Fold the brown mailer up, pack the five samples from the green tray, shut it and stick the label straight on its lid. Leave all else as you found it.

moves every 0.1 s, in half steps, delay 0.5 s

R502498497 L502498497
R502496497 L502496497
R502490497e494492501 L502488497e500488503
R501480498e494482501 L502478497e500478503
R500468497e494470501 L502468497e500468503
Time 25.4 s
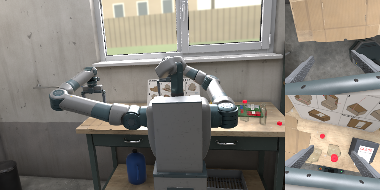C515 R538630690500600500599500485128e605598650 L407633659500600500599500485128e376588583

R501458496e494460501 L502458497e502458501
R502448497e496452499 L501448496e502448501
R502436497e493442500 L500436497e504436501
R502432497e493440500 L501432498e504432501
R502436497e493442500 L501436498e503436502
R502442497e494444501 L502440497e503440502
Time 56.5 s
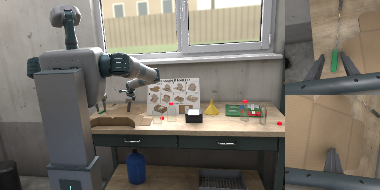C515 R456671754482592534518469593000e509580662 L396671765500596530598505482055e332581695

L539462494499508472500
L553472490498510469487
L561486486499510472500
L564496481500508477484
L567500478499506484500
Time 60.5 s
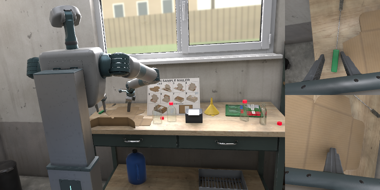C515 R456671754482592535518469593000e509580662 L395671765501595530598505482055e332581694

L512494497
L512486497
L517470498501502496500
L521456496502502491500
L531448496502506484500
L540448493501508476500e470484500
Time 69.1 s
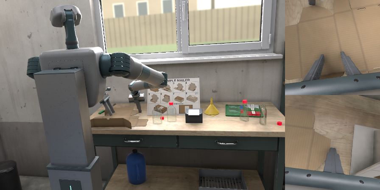C515 R481671745512592538598495482000e520586653 L423671743538592493481500402056e335587693

R442462507500488530500
R429478504499488532500
R420494503498490529500
R413510500499492522500
R418514503
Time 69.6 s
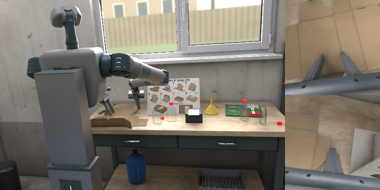C515 R478663746505592538599501485000e523582653 L423671743538592493481500402056e335587693

R426524502500498503500
R433538502498500496500e442518527
R448550503496504485500e430514533
R460554503495508476500
R476542502496508479500
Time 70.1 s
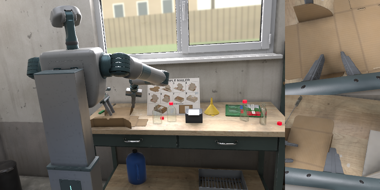C515 R465660747486592537598518492000e523583653 L423671743538592493481500402056e335587693

R487524500
hold
hold
hold
R507484498502496511500
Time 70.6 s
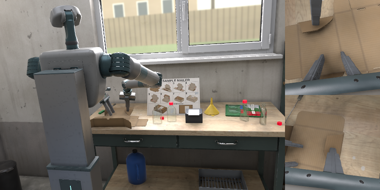C515 R454668748493593535599511490000e512586658 L423671743538592493481500402056e335587693

R515462496503492522500
R525440496505492524500
R531426496502494517500
R522416497
R511414498500498503515e528454503 L491516496
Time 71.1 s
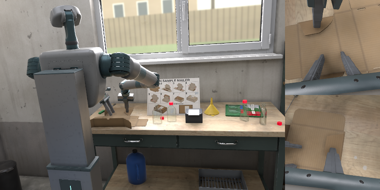C515 R454669748496594535599508488000e508587659 L423671743538592493481500402056e335587693

R509434502494500495500 L492490494e498486506
R510460503486504489528 L490458490500500503503
R513482502479506484500 L490430470501500506503
R513490500479506482515 L490410447501500508504
R514496498479506482500 L489424412500500513500
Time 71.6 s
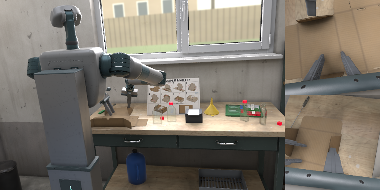C515 R458656747485592536598519492002e520582655 L423671743538592493481500402056e335587693

R516502499479506482505 L485444386501498516504
R513514500484504485500 L484460368501498518500e464472501
R510522500488502489500 L483468362500498520504e473472502
R506526499493502492500 L482470361502498521500
R504528498 L481472358502498521505
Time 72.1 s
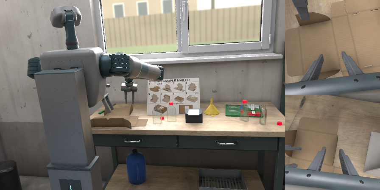C515 R461651748495596526599509488045e514575661 L421660736534594493481500402063e328580694

R501528498 L481470358502498521500
R502528497 L481472358500498520504
R501528496 L482474357499498522500
R501530496 L483484362499498522500
R500530497 L486518389500498517500e538516503
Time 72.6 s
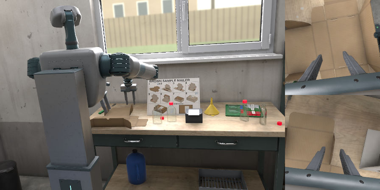C515 R462655748502598517599500485050e506575665 L418653710521598496483499401076e321574694

R498528499 L490556420500498513491
R498528499 L496588459
R500528497 L498600489499500504470
R500530497 L502590517
R500528497 L504576531
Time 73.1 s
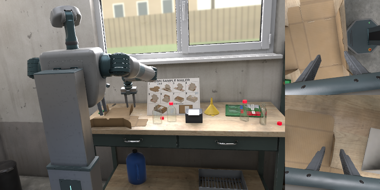C515 R463661748503598517599500485050e504578665 L415649683508600497485498401080e325574696

R501528498 L504564528
R501526496 L502556517
R501518496 L501540506
hold
R500504500
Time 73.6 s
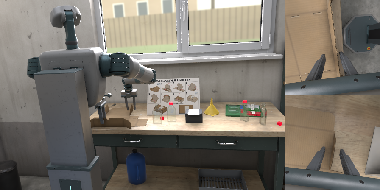C515 R462667748503598517599500485050e502581664 L414667681505600496485497401048e329583693

hold
hold
hold
hold
hold
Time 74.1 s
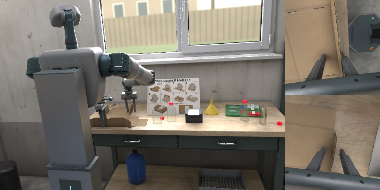C515 R463670748503598517599500485050e501583664 L415672683505600498485499401048e329586692

hold
R503500500
hold
R503500500
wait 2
R500500500500500500460
R500500500500500500460
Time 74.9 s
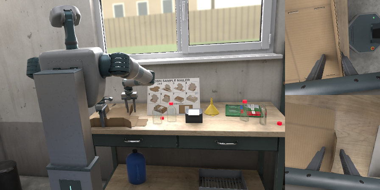C515 R463671748503598517599500485050e500583664 L415672683504600499485499401047e330586692

R500500500500500500460
R500498500500500500488
R503498500
hold
R501488498499500502500
R500468500496500502500
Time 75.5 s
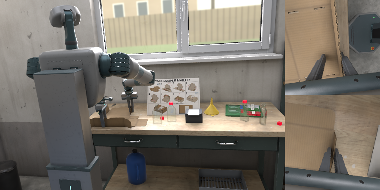C515 R463671748503598517599500485002e501583664 L415672683504600499485499401047e330586692

R499450492492500501500e503466512
R496440479486500502500
R495434464 L500520497
R491430446492500501500
R488426433504498498500
R484428425520498497500
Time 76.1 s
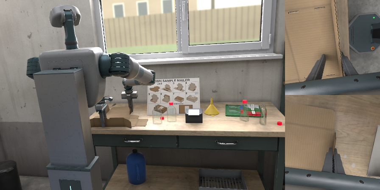C515 R462668748502599517599500485002e502582664 L415672683504600499486499401047e330586692

R484438418532498494500
R482450411540498493500
R481464406546496492500
R477478400550496493500
R477494398554496491500e543556442
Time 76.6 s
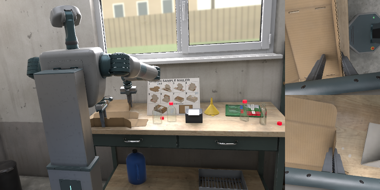C515 R462654740504597522599500484003e514575661 L415672683504600498485499401047e330586692

R478508396557496490500e528572443
R478522396560496490500e512582447
R478534399562496491500e500592447
R481544406554496491500e486596449
R484558421540498493500e480590453
